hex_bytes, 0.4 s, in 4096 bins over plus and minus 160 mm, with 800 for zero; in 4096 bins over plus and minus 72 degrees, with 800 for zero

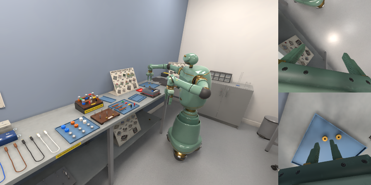R 199 560 1990, 0 100 -1, 99 0 17, 30. L 307 504 1116, -1 100 0, 8 0 -100, 110. Base. Camera 627, 2 37 93, 100 -7 0

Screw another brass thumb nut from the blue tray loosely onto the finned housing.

8077FB934800800800B96800800800800800800000800800800
